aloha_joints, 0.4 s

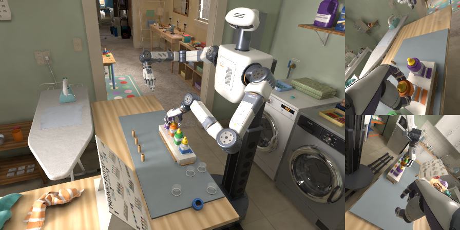R joints 33 71 -29 94 111 -88 -76, 450 -386 227, 0 1 -100, 0 100 1, 16, tips 15 25 124, 15 69 126, 6 43 74, -10 40 66, -22 39 59. L joints 45 24 -74 120 27 -76 42, 411 -44 129, 0 0 -100, -74 67 0, 42, tips 15 -17 124, 24 -73 125, 7 -74 125, -9 -41 59, -21 -40 53. Torso joints 829. Base. Camera 849 1027 866, -32 -80 -50, -94 35 4
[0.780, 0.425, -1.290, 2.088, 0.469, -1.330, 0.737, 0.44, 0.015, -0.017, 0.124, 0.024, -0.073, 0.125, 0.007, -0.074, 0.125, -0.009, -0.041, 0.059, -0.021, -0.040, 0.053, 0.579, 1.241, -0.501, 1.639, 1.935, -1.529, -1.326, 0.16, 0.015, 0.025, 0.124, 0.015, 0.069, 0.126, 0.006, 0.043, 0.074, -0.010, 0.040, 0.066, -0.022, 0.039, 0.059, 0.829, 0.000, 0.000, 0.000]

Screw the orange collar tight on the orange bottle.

[0.968, 0.496, -1.374, 1.930, 1.092, -1.011, -0.087, 0.28, 0.016, -0.034, 0.121, 0.023, -0.064, 0.123, 0.006, -0.064, 0.123, -0.010, -0.042, 0.056, -0.021, -0.040, 0.052, 0.579, 1.242, -0.501, 1.638, 1.935, -1.530, -1.328, 0.16, 0.015, 0.025, 0.124, 0.015, 0.068, 0.126, 0.006, 0.043, 0.074, -0.010, 0.040, 0.066, -0.021, 0.039, 0.058, 0.829, 0.000, 0.000, 0.000]
